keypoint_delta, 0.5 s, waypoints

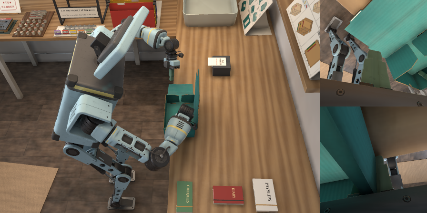R -30 1486 1099, -35 94 2, -6 0 -100, 9. L -26 1422 1480, -5 89 -45, 53 -35 -77, 0. Base. Camera 2265, -5 75 66, 100 7 0

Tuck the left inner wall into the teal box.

R503513499483493491484493509 L492519543512491487495490483 B500500500
